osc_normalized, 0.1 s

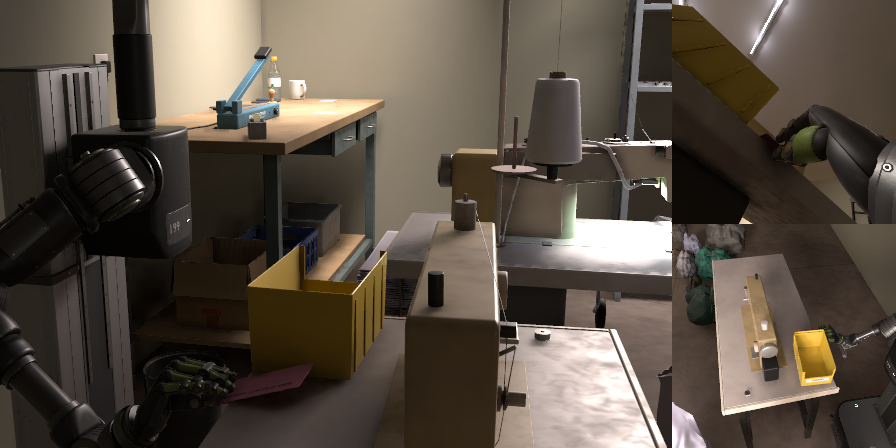R 329 -345 760, 100 1 0, 0 0 100, 4, tips 16 39 114, 25 63 113, 7 56 115, -11 55 112, -28 72 99. Camera 705 -1298 1218, -22 95 -22, 97 23 0

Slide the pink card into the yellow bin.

[0.002, -0.001, 0.004, 0.000, 0.000, 0.000, 0.98, -0.001, -0.025, 0.002, 0.000, 0.009, 0.004, 0.000, 0.000, 0.000, 0.000, 0.000, 0.000, 0.000, 0.000, 0.000]
